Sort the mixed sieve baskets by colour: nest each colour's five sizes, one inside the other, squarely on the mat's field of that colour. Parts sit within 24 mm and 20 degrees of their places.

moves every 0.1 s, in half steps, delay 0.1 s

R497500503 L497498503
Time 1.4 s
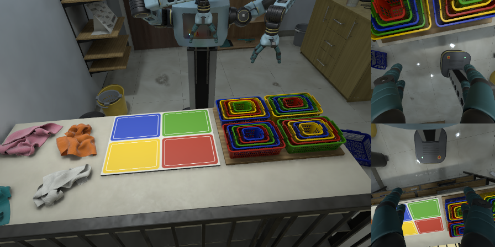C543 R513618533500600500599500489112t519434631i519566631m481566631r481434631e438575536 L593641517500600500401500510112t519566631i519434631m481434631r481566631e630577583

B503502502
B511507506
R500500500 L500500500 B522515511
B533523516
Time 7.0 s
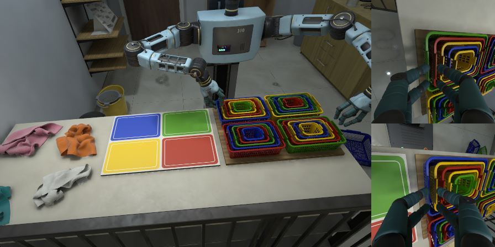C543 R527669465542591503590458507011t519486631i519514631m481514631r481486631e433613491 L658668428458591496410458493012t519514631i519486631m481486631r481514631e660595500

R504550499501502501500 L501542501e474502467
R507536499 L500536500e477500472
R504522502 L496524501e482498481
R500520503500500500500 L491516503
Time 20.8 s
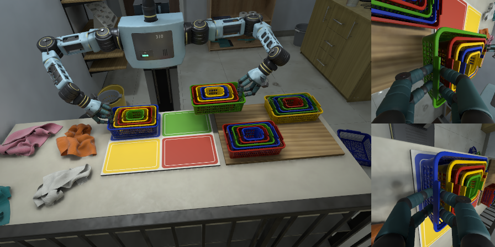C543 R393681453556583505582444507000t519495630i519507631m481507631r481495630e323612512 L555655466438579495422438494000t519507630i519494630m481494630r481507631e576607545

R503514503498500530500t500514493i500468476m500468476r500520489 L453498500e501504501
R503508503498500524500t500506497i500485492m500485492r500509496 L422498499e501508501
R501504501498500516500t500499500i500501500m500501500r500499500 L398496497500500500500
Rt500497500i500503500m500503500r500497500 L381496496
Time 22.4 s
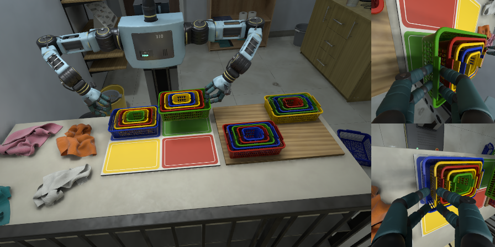C543 R392666454542591503591458507009t519487630i519513630m481513630r481488630e323610512 L516662464440580496421439493000t519507630i519494630m481494630r481507631e577609537

hold
Ri500501500r500499500
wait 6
L501524501
L503552500497498503500
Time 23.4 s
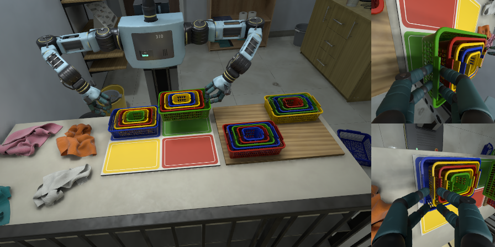C543 R393665454542591503590458507011t519486632i519514631m481514631r481486631e323610512 L516662464440580496421439493000t519507630i519494630m481494630r481507631e577609537

L501580501
L501592501
L500586503499500496500
L500570503500500492500
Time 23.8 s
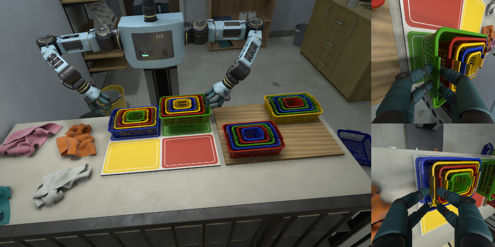C543 R393665454542591503590458507011t519486632i519514631m481514631r481486631e323610512 L516672464439579495421439494000t519507630i519494630m481494630r481507631e577610536

L498548504501500483500i500525486r500464469
L497532503502500476500
L497518503501500472500
L496512501501500469500t500482489i500520490m500520489r500471479
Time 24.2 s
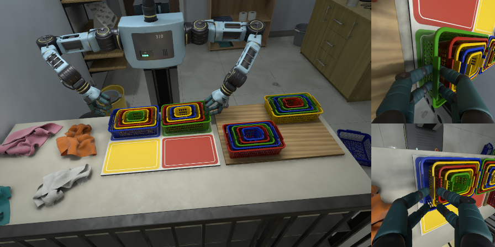C543 R393665454542591503590458507011t519486632i519514631m481514631r481486631e323610512 L517682464445584496417445493000t519507630i519494630m481494630r481506630e577612533

L497506500499500476500t500494497i500507497m500507497r500489495
Lt500502501i500499500m500499500r500502501
Lt500504501i500497500m500497500r500504501
Lt500505500i500495500m500495500r500505500
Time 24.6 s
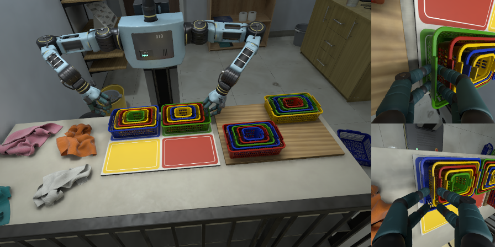C543 R393665454542591503590458507011t519486632i519514631m481514631r481486631e323610512 L516683464458591496410457493000t519507630i519493630m481493630r481507631e576613530

Lt500508500i500492500m500492500r500509499
Lt500506500i500492500m500493500r500507499
Li500495500r500505500
R506500503 Lt500502501m500498501
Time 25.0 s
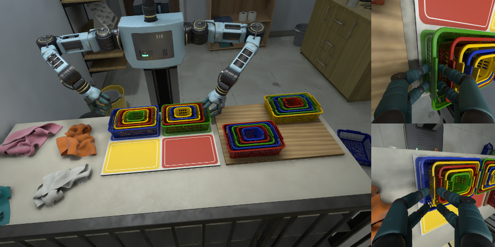C543 R393665454542591503590458507011t519486632i519514631m481514631r481486631e323610512 L516684464458591496409458493012t519515630i519486631m481486630r481514630e576613530

R530500505
R561500506 L500498503
R596498509 L501490501
R626498511e530512406 L503482503
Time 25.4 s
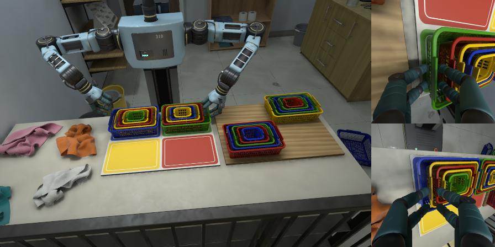C543 R396665454542591503591458507011t519486632i519514631m481514631r481486631e323611510 L516683464458591496410458493016t519516631i519484631m481484631r481516631e576613530

R641498513e542508390 L507472502
R648498515e559510379 L510462502
R651498515e571512376 L510446502
R652498516e586510375 L506430500t500499499m500501499
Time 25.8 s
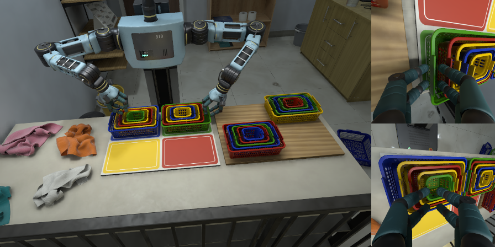C543 R416665455542591504591458507011t519486632i519514631m481514631r481486631e329612494 L517680464458591496409458493016t519516631i519484631m481484631r481516631e577612531

R652498516 L499426484t500495499i500504499m500506498r500495499
R654498518 L487432463t500498500i500502501m500502500r500498501
R652498516 L475448430t500496498i500505498m500506498r500494498
R654498515 L465464404t500501501i500500501m500499501r500500501e485512393
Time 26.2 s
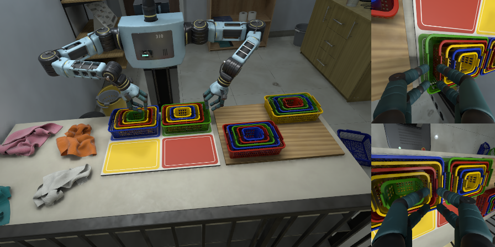C543 R439665457541591504591459507011t519486632i519514631m481514631r481486631e343614475 L518670462458591495409458493011t519513631i519486630m481487630r481514630e577611531

R652498513 L458480385
R654498515e641500434 L454488378500500500500t500502501r500502501
R652498516e646500448 L452494375
R651498518e650496461 L452498375
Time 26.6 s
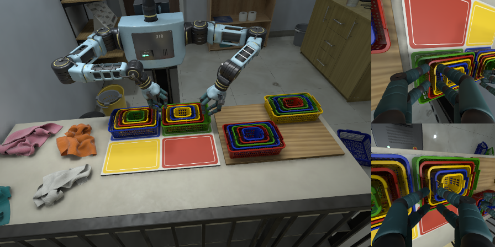C543 R463665459541591504591459507011t519486632i519514631m481514631r481486631e364615462 L512665446458591497410458493012t519514631i519486631m481487631r481514631e574613514

R649498516 L450500374
R647498516 L452500378
R627498513 L458498394
R599498512 L467500418499498499500
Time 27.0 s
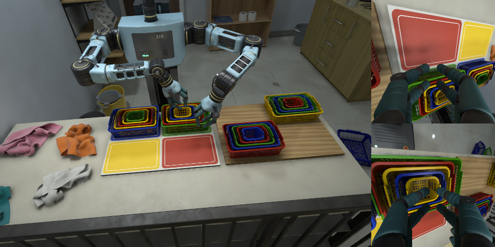C543 R486665461541591504591459507011t519486632i519514631m481514631r481486631e387615457 L505665426458591497410458493013t519514631i519486631m481486631r481514631e564615495

R561498509 L478500450
hold
hold
R503498500
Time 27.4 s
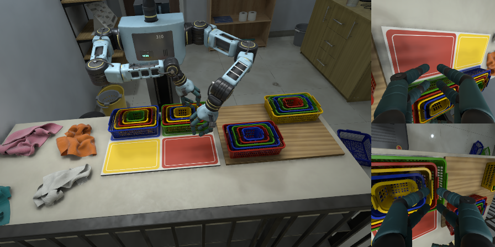C543 R499665462541591504591458507011t519486632i519514631m481514631r481486631e400615457 L501665416458591497410458493013t519514631i519486631m481486631r481514631e557615487

hold
L499498501
L499498501 B500501500
B500505500
